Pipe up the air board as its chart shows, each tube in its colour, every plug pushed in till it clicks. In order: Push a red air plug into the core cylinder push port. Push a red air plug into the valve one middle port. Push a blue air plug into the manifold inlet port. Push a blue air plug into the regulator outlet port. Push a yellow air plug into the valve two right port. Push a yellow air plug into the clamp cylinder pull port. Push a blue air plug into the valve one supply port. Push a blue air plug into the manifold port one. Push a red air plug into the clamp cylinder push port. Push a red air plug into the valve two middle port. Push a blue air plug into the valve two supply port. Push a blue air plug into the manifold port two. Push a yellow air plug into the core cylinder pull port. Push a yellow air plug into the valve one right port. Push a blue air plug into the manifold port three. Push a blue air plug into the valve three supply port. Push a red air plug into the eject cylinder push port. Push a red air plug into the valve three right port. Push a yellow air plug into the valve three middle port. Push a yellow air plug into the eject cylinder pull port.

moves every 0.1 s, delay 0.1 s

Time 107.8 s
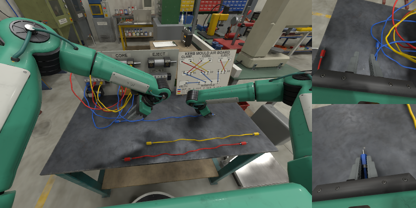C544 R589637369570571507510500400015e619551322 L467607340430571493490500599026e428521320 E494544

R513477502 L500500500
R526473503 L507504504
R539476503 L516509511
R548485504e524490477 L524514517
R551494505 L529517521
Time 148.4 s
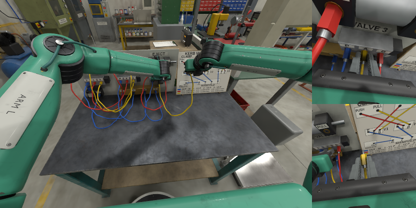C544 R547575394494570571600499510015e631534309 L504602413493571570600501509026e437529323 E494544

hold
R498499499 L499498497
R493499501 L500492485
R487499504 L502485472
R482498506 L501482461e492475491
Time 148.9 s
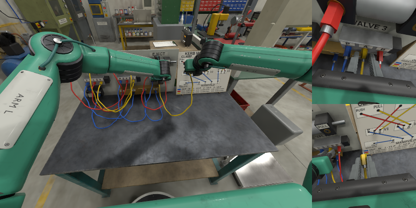C544 R545575394494570571600499510015e628534311 L504600409493571570600501509026e434524322 E494544

R479499507 L500482454
R479499507 L498484450
R479499508 L495487450
R479499508 L491490450
R479499508 L486494451
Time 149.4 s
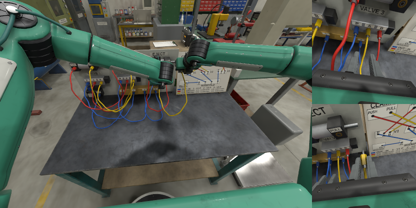C544 R534575399494570571600499509015e619532319 L503592384494571570600500509026e427510315 E494544

R478498507 L479498453500499499500
R479498507 L473501457
R480499508 L469505462
R481499507 L468507467e475495490
R484499505 L472507474e479497492
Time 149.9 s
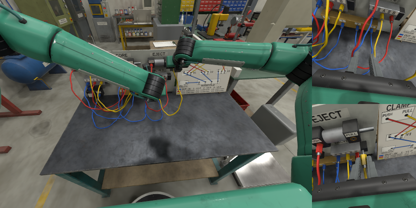C544 R523575404494570571600499509015e609532325 L491592361494571571600499509026e414504309 E494544

R489499503 L479506482e483500495
R494499501 L489503490
R498499500 L496501497
hold
L500499499
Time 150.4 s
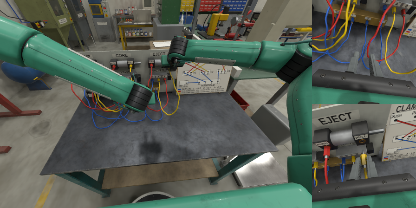C544 R519575406494570571600499510015e606532327 L483594355494571570600499510026e409504308 E494544

R500498500
R500497507
R499497514
R499498513
R499498509
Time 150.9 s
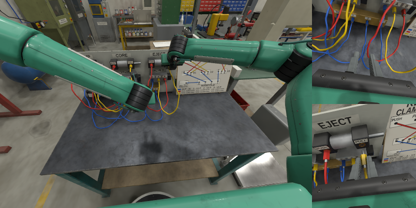C544 R519574410494571571600499510015e604532328 L483594355493571570600500510026e409504307 E494544

R499498506
R499499506
R499499508
R499499510
R499499511
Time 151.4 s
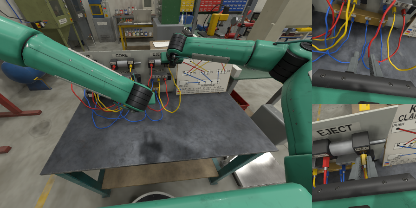C544 R519574415494571570600499510015e602533329 L483594355493571570600500510026e409504308 E494544

R499499512
R499499510
R499499507
R500499502e501498499
R500499498
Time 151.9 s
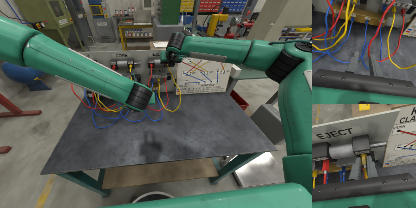C544 R518574417494571570600499510015e601532330 L483594355493571570600500510026e409504308 E494544

R500499497
hold
hold
hold
R499499498500500500511
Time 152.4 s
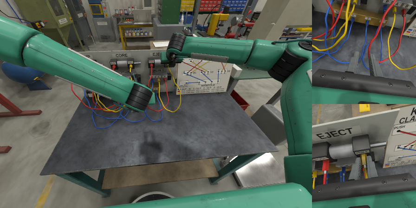C544 R519574416494570571600499510015e602532328 L483594355493571570600500510026e409504307 E494544

hold
R500498498
hold
R501496492 L491501498
R501490480 L476502497
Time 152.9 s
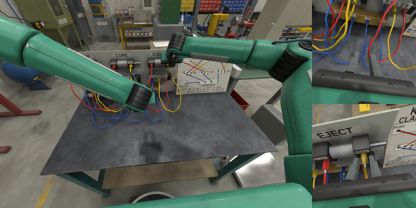C544 R519574415494570571600499510026e603532328 L483594354494571570600500510026e408504307 E494544

R502485469 L462503496
R504483461 L453504494
R509488457 L449506494
R514496456 L449506494e446521476
R518505458 L449506494e440533473
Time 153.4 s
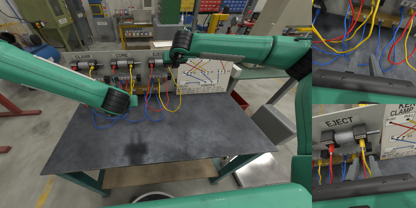C544 R522568396493570571600499510026e614528321 L460597352494571570600499509026e383510297 E494544

R520511460 L449506494e438544468
R521517463499500500500 L448505494e442544461
R522523467 L448506493e449543455
R524528470 L449505492501500501500e457538451
R524530473 L450505491e461536446
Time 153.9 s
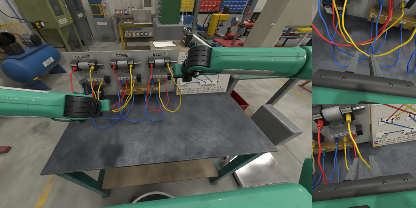C544 R534577377493570571600500510026e628533312 L432601349494571570600499509026e353532273 E494544

R524532476 L450505489
R523534479 L450505488e475531442
R522534482 L452504487e480531441
R521534484e517517484 L453504486e486527444
R518531487e513514487 L460504487
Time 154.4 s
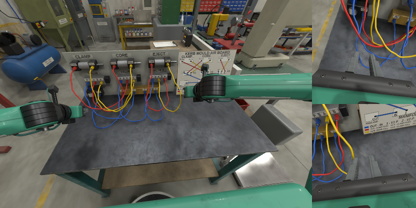C544 R546595365493570571600499510026e640543303 L404603343494571570600500509026e339549240 E494544

R514524490 L469503489
R509516494 L480502493
L492500497
hold
hold
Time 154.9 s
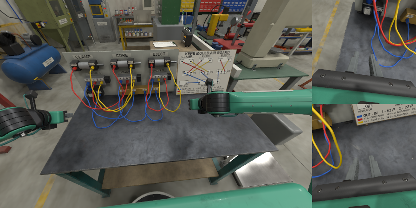C544 R551605362493571571600499510026e643548300 L392605339494571570600500509026e338554229 E494544

R501499499
hold
R501499499
R502499499 L501498499
hold
